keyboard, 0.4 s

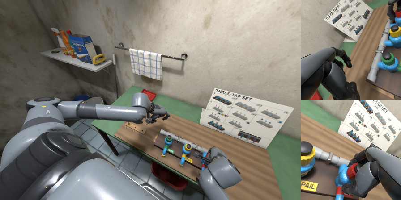R 308 598 164, -1 100 1, 70 0 71, 37, tips 16 20 124, 26 75 125, 6 72 124, -14 43 57. L 54 519 358, 0 100 1, -90 0 -43, 22, tips 18 -20 108, 26 -73 109, 6 -44 75, -13 -40 66. Base. Camera 702, 0 69 72, 100 0 0

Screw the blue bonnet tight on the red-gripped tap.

R> a1 s1 e31 x15 thumb 0 5 -2 index -1 -2 0 middle 0 -1 0 L> x1
